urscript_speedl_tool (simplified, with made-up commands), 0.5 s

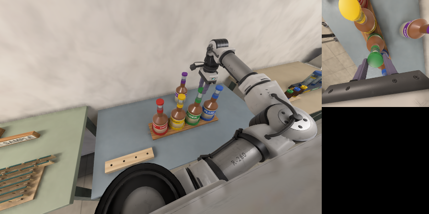R 242 395 497, 0 100 0, -14 0 99, 43. Base. Head -20 48. Camera 1451, 0 74 67, 100 0 0

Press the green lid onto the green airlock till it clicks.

speedl(in_tool([0.000, -0.002, 0.050, 0.00, 0.00, 0.00]), a=5)
rq_move(182)
set_base([0.000, 0.000, 0.000])
set_head([0.00, 0.00])
